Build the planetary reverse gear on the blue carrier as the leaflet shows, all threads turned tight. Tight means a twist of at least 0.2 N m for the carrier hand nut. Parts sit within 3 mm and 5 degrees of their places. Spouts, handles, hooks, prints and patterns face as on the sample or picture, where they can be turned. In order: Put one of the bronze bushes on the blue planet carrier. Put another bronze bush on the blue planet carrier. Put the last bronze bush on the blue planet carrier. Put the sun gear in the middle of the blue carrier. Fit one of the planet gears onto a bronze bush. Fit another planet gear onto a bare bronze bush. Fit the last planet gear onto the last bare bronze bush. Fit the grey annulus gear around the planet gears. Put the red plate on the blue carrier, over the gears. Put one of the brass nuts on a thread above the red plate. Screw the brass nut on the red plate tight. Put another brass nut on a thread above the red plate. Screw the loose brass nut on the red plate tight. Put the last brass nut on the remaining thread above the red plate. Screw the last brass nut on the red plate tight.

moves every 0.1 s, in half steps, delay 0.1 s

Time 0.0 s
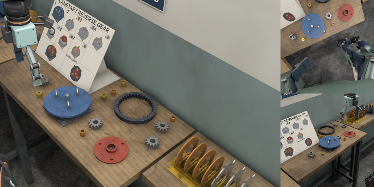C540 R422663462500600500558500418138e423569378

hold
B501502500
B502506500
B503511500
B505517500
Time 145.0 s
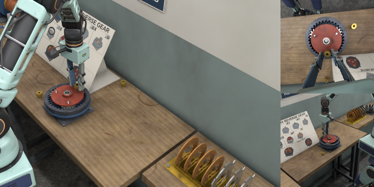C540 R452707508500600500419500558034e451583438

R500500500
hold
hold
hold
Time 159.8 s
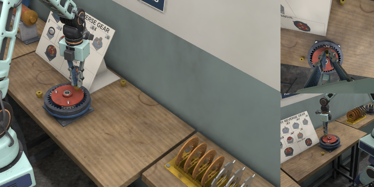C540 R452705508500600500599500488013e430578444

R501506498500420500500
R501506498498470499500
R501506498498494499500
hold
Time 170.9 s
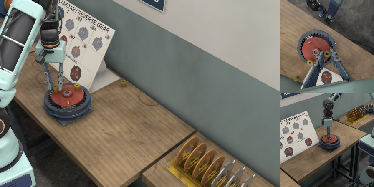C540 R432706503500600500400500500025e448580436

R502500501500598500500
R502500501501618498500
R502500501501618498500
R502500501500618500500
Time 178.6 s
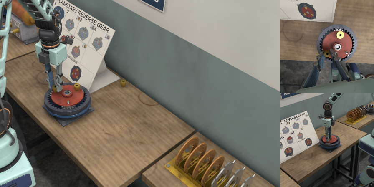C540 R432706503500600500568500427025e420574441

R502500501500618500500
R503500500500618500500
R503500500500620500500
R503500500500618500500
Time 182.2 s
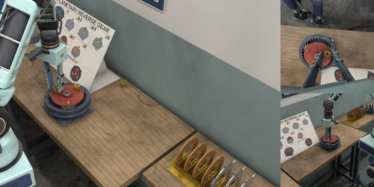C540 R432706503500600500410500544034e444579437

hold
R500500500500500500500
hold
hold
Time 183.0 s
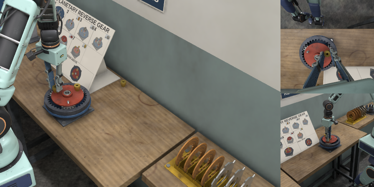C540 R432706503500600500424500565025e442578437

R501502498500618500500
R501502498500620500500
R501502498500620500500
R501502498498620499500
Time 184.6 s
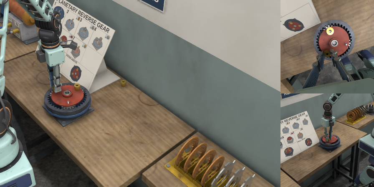C540 R432707503500600500540500408025e419574442

R501502498500620500500
R501502498500620500500
R501502498500620500500e470504507
R501502498500592500510
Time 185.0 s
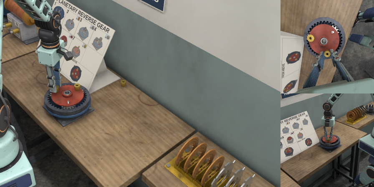C540 R432707503500600500445500416025e413575443

R501502498500542500509
hold
R500500503500500500500
R499498502498472499500
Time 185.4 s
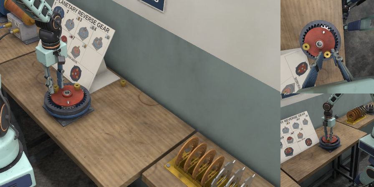C540 R432707503500600500437500423034e412575443

R500498500500426500500
R500500500500392500500
R500500500500382500500
R499500502500382500500
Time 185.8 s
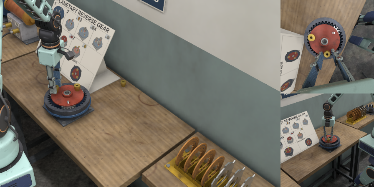C540 R432707503500600500513500401034e416575442

R500500500500380500500
R500500500500380500500
R500500500500380500500
R500500500499382502500
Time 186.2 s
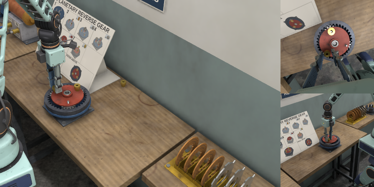C540 R432707503500600500579500439034e421575441

R500500500499382502500
R500500500500380500500
R500500500500380500500
R500500500500382500500
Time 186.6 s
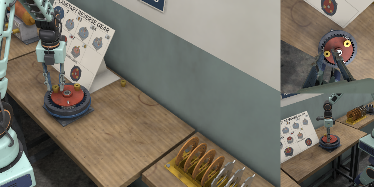C540 R432707503500600500597500524034e426575440

R502502501500382500500
R500500500500380500500
R500500500500380500500
R500500500499380502500
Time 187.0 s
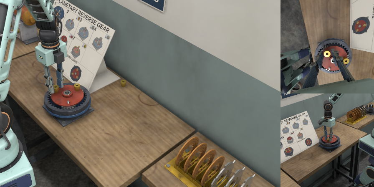C540 R432707503500600500531500595034e432576439

R500500500499380502500
R500500500500382500500
R500500500500382500500
R500500500500382500500
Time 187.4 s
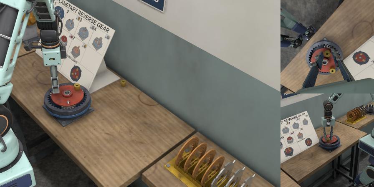C540 R432707503500600500455500589034e438577438

R502500501500382500500
R500500500500408500500e525506496
R500500500502454501500
hold
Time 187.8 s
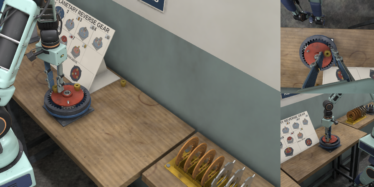C540 R432707503500600500410500544034e444579437

hold
hold
R500502500500502500481
hold
R500500500
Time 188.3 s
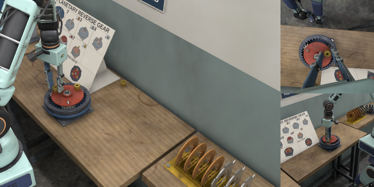C540 R432707503500600501410500544031e444579437

hold
hold
hold
R501500498498526499500
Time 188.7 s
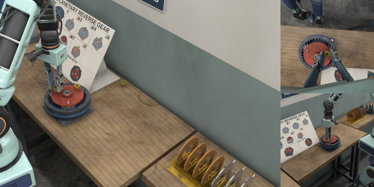C540 R432707503500600501410500544025e444579437

R501500498498574499500
R501500498500608500500
R501500498500618500500
R501500498500620500500
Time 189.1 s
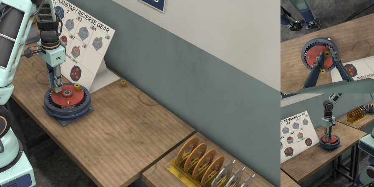C540 R432707503500600500450500586025e438577438

R501500498500620500500
R500500500500618500500
R500500500500618500500
R500500500500620500500
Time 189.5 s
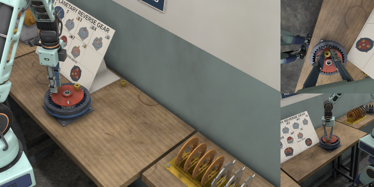C540 R432707503500600500536500593025e431576439

R500500500500620500500
R500500500500618500500
R500500500500618500500
R500500500500620500500
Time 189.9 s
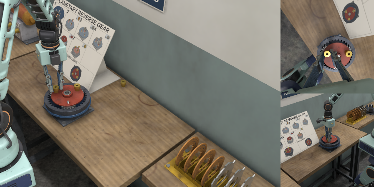C540 R432707503500600500595500530025e426575441

R500500500500620500500
R503500500500618500500
R503500500500618500500
R503500500500620500500
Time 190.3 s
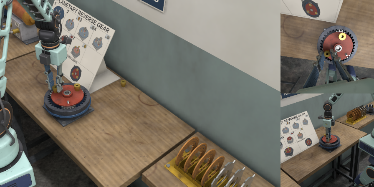C540 R432707503500600500583500444025e421575442

R503500500500620500500
R503500500500618500500
R503500500500618500500
R503500500500620500500
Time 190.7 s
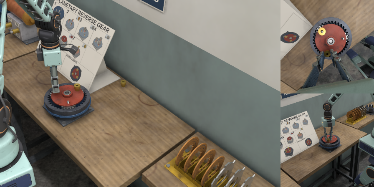C540 R432707503500600500496500400025e416575443

R503500500500618500500
R501500498500594500510
R501500498498546499509
hold
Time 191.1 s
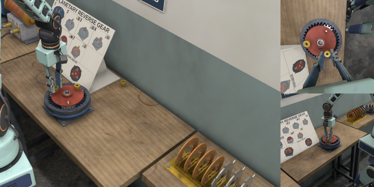C540 R432707503500600500438500422032e413575444

hold
R500500500500472500500
R500500500500424500500
R502500501502392501500
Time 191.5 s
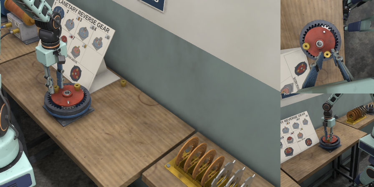C540 R432707503500600500449500414034e414575444

R500500500502382501500
R500500500500380500500
R500500500500380500500
R500500500500382500500
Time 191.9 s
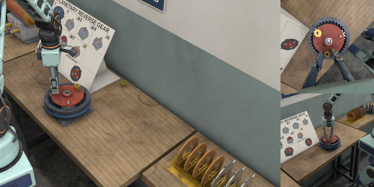C540 R432707503500600500534500406034e419575442

R500500500500380500500
R500500500500380500500e515502496
R500500500500382500500
R498500499500382500500
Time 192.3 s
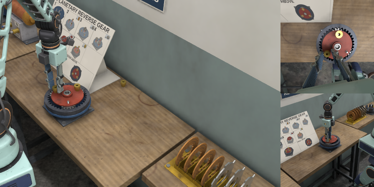C540 R432707503500600500595500469034e423575441

R501500498500382500500
R500500500499380502500
R500500500498382499500
R500500500500382500500
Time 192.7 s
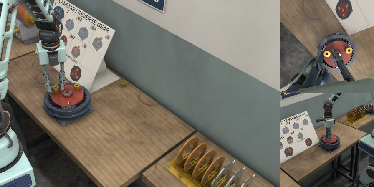C540 R432707503500600500583500555034e429575440

R500500500500382500500
R502500501500380500500
R500500500500382500500
R500500500500382500500
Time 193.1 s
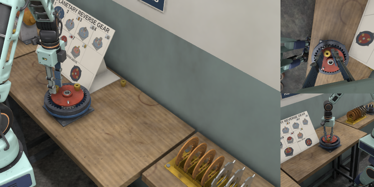C540 R432707503500600500509500600034e435576439

R500500500499380502500
R500500500499382502500
R500500500500382500500
R500500500500408500500
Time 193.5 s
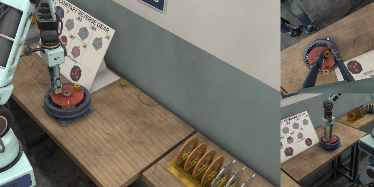C540 R432707503500600500428500569034e442579438

R500500500502456501500
hold
R500500500500500500500
hold
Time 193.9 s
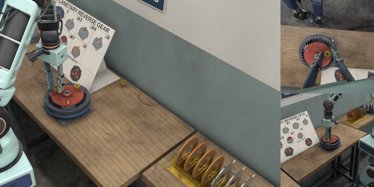C540 R432707503500600500410500544034e444579437

hold
R500500500500500500481
hold
hold
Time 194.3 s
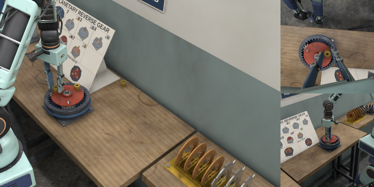C540 R432707503500600500410500544031e444579437

hold
hold
hold
R501500498500528500500
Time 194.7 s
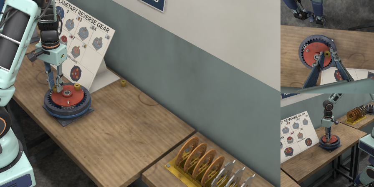C540 R432707503500600500410500544025e444579437

R501502498500576500500
R501502498500608500500
R501502498500618500500
R501502498500620500500
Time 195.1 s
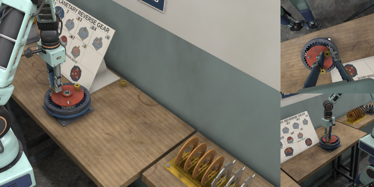C540 R432707503500600500459500591024e438577438

R501502498498620499500
R501502498498620499500
R501502498498620499500
R501502498498618499500
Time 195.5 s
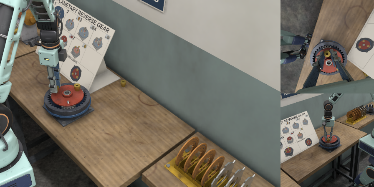C540 R432707503500600500537500593024e431576439

R501502498498618499500
R501502498498620499500
R501502498500620500500
R501502498500618500500
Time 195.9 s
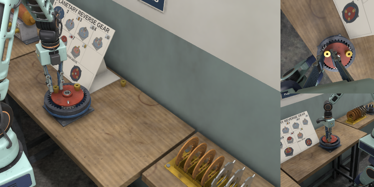C540 R432707503500600500596500529024e426575440

R501502498498618499500
R501502498498620499500
R501502498500620500500
R501502498500618500500
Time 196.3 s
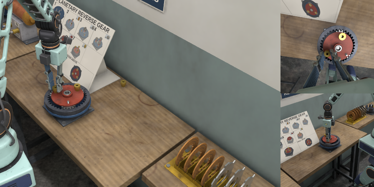C540 R432707503500600500583500444024e421575442

R501502498500618500500
R501502498500618500500
R501502498500620500500
R501502498500620500500
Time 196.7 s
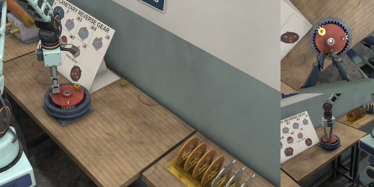C540 R432707503500600500508500400024e416575443

R501502498498620499500e468502509
R501502498498618499500
R501502498498618499500
R501502498498618499500
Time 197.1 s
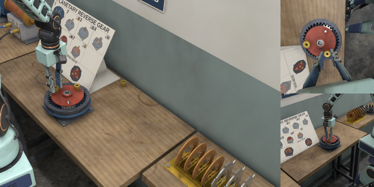C540 R432707503500600500427500432024e410575444

R501502498500620500500
R501502498500620500500
R501502498498620499500e448514516
R502502501498596499510e439516519
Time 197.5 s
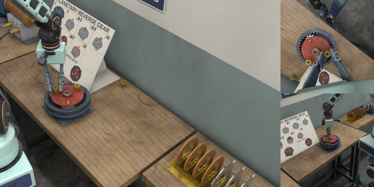C540 R432707502499600500403499525026e403577446

R502500504500548497508
hold
hold
R500496500500472500500e494502498
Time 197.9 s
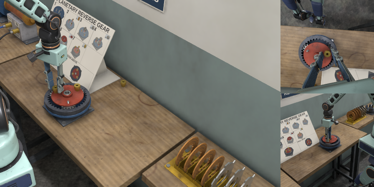C540 R432707503500600500411500545034e398578447

R500490500500426500500
R500486500500392500500
R500486500500382500500
R500490500500382500479
